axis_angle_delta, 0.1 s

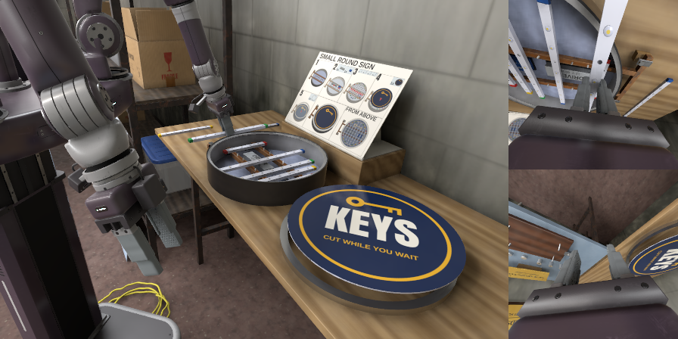R 457 -254 203, 38 1 -93, -1 100 1, 50. L 321 419 133, 22 23 -95, -72 70 0, 17. Base. Camera 676 -569 530, -23 86 -46, 96 26 2

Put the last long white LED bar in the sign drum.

right position: 0.1 0.0 0.0
left position: 4.3 -1.6 -0.7; rotation: -0.24 -0.91 -0.35 0.3; gripper: 0.0
base: 0.0 0.0 0.0
